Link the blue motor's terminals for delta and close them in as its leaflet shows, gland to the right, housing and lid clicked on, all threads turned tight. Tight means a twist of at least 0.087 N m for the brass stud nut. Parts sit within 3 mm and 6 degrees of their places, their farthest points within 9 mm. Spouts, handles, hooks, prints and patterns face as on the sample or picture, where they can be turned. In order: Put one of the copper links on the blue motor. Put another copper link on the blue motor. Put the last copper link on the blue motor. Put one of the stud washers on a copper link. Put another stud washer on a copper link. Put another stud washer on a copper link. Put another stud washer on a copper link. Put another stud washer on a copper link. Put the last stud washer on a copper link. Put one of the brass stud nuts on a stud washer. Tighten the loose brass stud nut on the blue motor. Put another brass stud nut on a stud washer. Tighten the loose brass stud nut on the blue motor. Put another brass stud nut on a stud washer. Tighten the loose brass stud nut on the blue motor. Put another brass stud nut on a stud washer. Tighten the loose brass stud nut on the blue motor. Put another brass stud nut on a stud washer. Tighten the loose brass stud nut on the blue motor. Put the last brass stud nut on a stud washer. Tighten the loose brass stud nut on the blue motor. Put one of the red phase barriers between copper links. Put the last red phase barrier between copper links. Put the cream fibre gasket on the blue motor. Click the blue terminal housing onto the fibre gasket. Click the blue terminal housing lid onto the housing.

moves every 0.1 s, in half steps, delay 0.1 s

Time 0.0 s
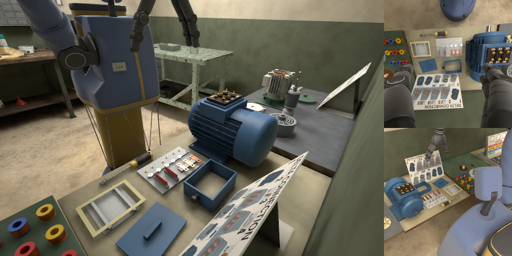C530 R484510387500600500576500564152t500408677i515590678m485590678e373419402

R500498504
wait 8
Rt500501500i500499500m500499500
R502500504t500509500i500491500m500491500
R504506504t500512500i500488500m500488500
R508514506t500511500i500489500m500489500
R510522508t500509499i500490499m500490499
R516530512t500507499i500489499m500489499
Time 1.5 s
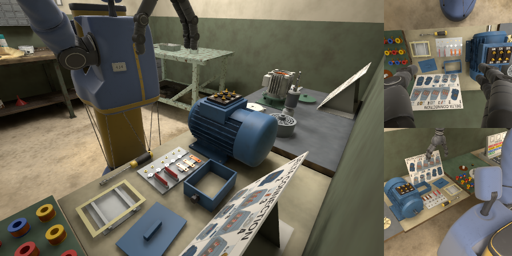C530 R485511387500600500577500564136t500420677i515578679m485578679e373420401

R522536514t500506500i500489500m500489500
R528542516500498500500t500506500i500488500m500488500
R534548517t500507500i500488500m500488500e534520482
R532552518500496500500t500508500i500488500m500488500
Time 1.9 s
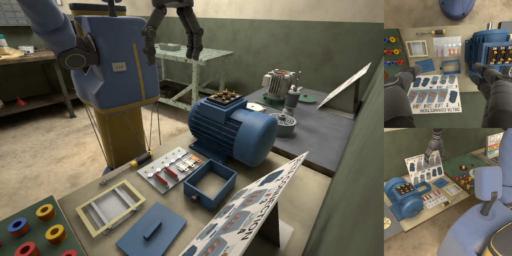C530 R490519389500600500576500565116t500428677i515566678m485566678e378424397

R528554516t500508500i500488500m500488500
R522556512500498498500t500509500i500488499m500488499
R516558510500498498500t500509500i500488494m500488494
R512560508t500509500i500488489m500488489e522528476
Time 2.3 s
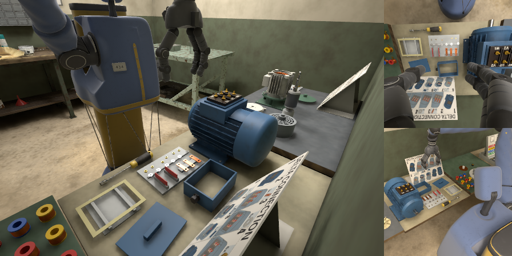C530 R497533392500600500575500566088t500439677i515549677m485549677e386430392

R512560510500496500500t500509500i500487484m500487484
R512560508t500510499i500489487m500489487
R508562508t500512493i500489493m500489493
R506562506500498498500t500512488i500490498m500490498
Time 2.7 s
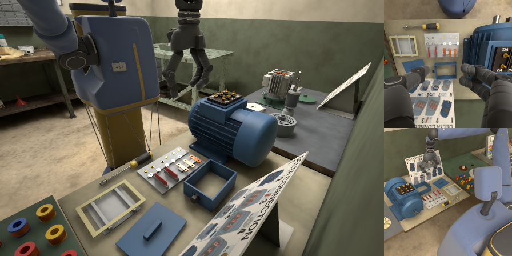C530 R499545393500600500573500568063t500448677i515534662m485534662e390434389

R504562506500496498500t500512484i500487500m500487500e518530476
R504562504t500512488i500493500m500493500
R504562506500498500500t500509493i500494499m500494499
R504562504500498500500t500507498i500496500m500496500
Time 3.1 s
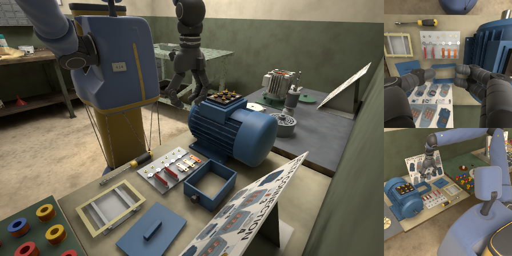C530 R500559394500600500572500569034t500465661i515522661m485522661e394440383

R504562504498498500500t500505500i500497500m500497500e522532482
R502562504498496500500t500505500i500498500m500498500e522530482
R502560506t500507500e520534480
R502562504t500506500e520536478
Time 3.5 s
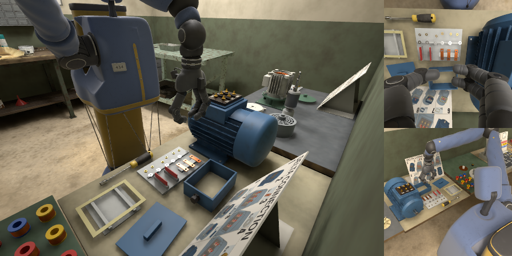C530 R501573394500600500571501571023t500472659i515518660m485518660e399447380

R502564502500498500500t500506500e520538478
R502560502t500501499i500498499m500498499e520536480
R500562504500496498500t500505497i500495498m500495498e520540480
R500562504t500502500i500501500m500501500e520540480
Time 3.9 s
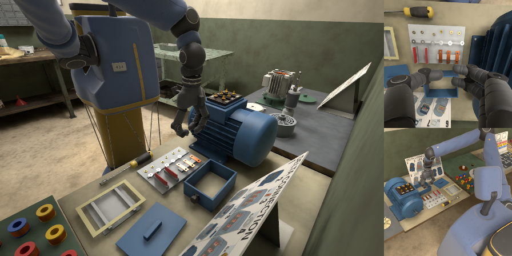C530 R502589394500600500570500572016t500479658i515517660m485517660e405456375

R500562504500498500500i500501501m500501501e522540482
R500562504500498500500e524540484
R500562502e522540484
R500554504
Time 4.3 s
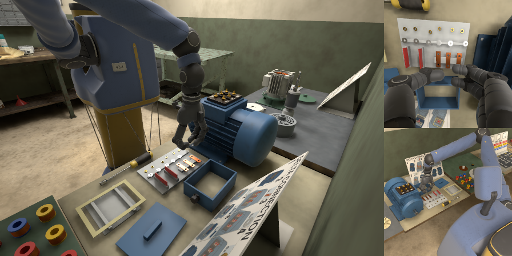C530 R502601394500600500568500573014t500481658i515517660m485517660e408462372

R500546504
R500534502
R500526502e502538480
R500518502e498542478
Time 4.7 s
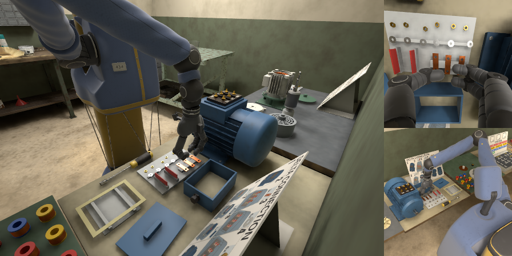C530 R502612394500600500568500573014t500481659i515518660m485518660e412468370

R500510502e498536480
R500502502e498520488
hold
hold
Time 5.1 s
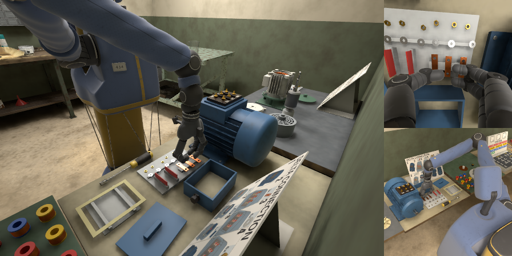C530 R502615394500600500568500573014t500481659i515518660m485518660e411474366

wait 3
R500496504
hold
R500496504
hold
hold
R500500502
R500504502
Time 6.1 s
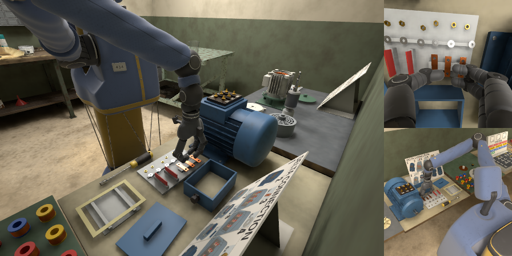C530 R502615394500600500568500573014t500481659i515518660m485518660e411474366

R500508504
R500510504
R500510504
R500508502
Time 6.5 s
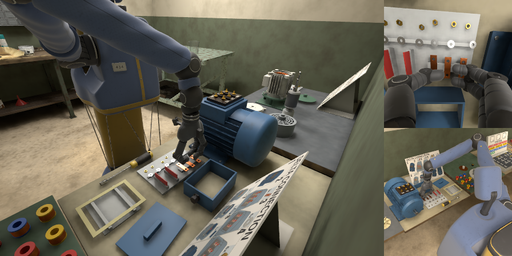C530 R502617395500600500568500573014t500481659i515518660m485518660e412476366

R500508502
R500510504
R500510504
R502508502
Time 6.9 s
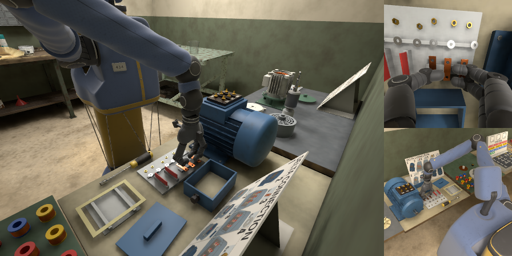C530 R502619395500600500568500573014t500481659i515518660m485518660e412477365

R502508502
R500508502
R500510502
R500510502
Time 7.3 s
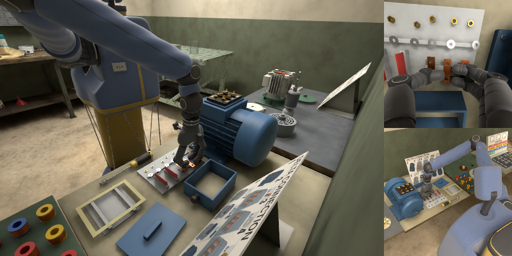C530 R502622395500600500568500573014t500481659i515518660m485517660e413480365

R500510502
R500498502t500499500i500501500m500501500
hold
hold
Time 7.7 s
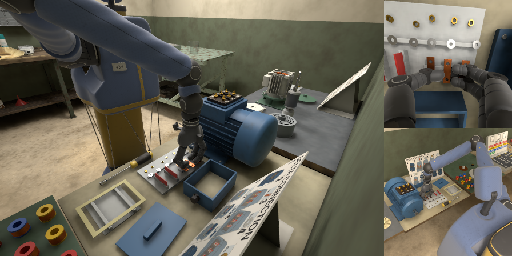C530 R502622394500600500568500573014t500481658i515517660m485517660e413480365

hold
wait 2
Rt500505500i500495500m500496500
hold
Rm500495500
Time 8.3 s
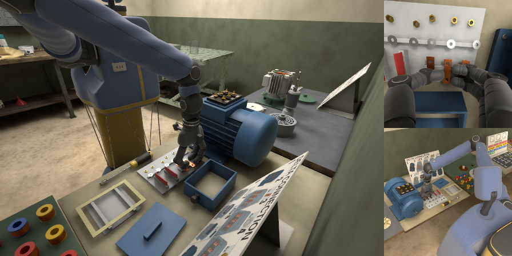C530 R502622395500600500568500573009t500483658i515515660m485515660e413480365

Rt500498500i500499500m500499500
Rt500501499i500499499
Rt500503498i500497499m500498499
Rt500505497i500496498m500497498
hold
R500500502m500496498
Rt500505498
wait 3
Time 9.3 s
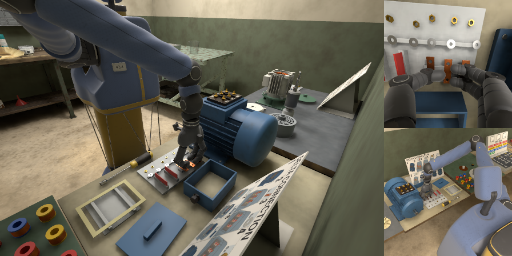C530 R502622395500600500568500573009t500483658i515514660m485514660e413480365

hold
R500492502
R500484502
R500468504
R500450504
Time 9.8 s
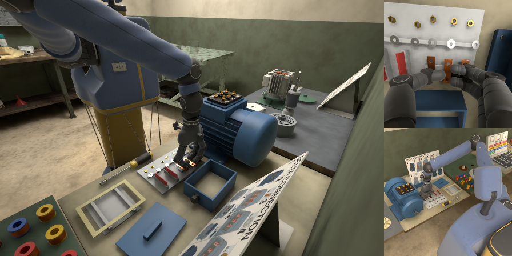C530 R502620395500600500568500573009t500483659i515514660m485514660e413479365

R502432504e482464510
R504420506502500500500e480456514
R510406512502500498500e478452516
R514394518502500498500e478448518
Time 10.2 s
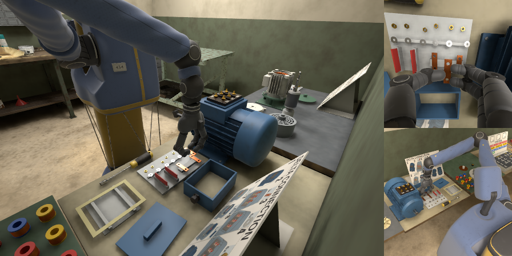C530 R503606395501600501568499573009t500483659i515514660m485514660e409471367

R520392526502500498500e484450524
R526394530504500498500e490452528
R531398536
R537402541504500498500
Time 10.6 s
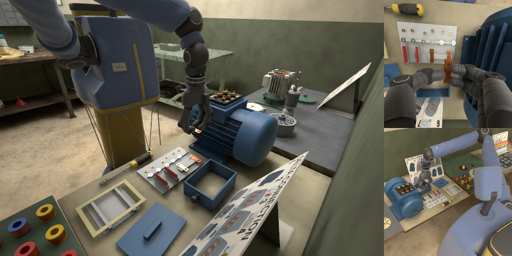C530 R508580402503600503568496573009t500483659i515514660m485514660e405457374

R543410549
R549414555504500498500e527464538
R553422563e535466541
R557430569502500498500e541474541
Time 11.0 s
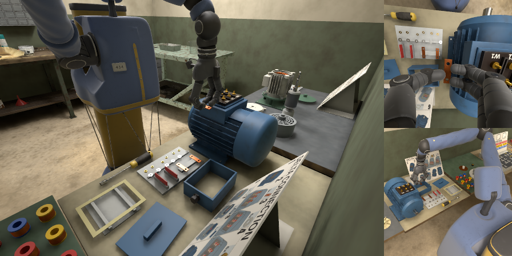C530 R517564411504600505568493573009t500483659i515514660m485514660e408451380

R561444573504498496500e547484539
R565456575e553490539
R561472569502500498500e555498535
R553488563502500498500e550506529
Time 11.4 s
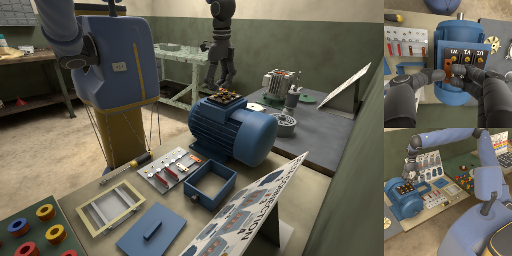C530 R532553428506600507567491573009t500483659i515514660m485514660e421445392

R539508547e542514515
R524522530e532518506
R512522518
R504516508
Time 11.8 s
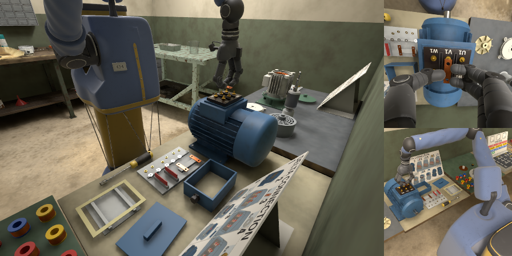C530 R538556435506600507567490573009t500483659i515514660m485514660e428448395

hold
R498500502
Rt500506497m500497499
hold
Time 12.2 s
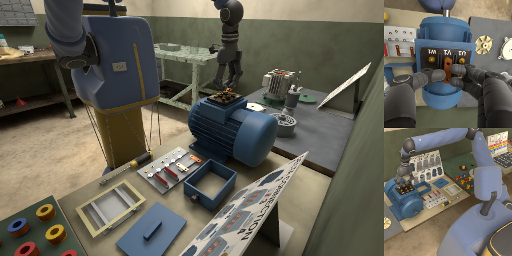C530 R538557435507599508567490573009t500483659i515514660m485514660e428448394

hold
R502504502500502500500
R502508504
R500510504
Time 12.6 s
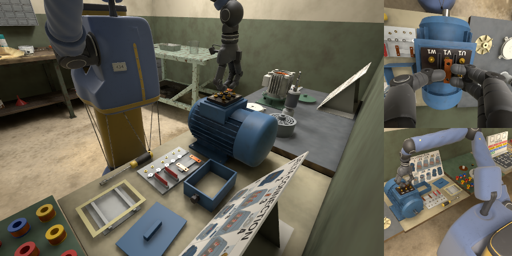C530 R538558435507599508568490573009t500483659i515514660m485515660e428449394

R500508504
R500506502
R500504502
R500506502
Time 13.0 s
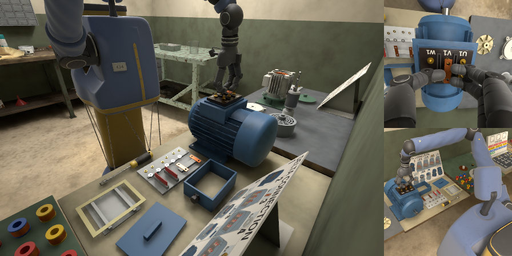C530 R538560435507599508568490573009t500483659i515514660m485515660e429450393

R500506504
R500496504
hold
R500494502
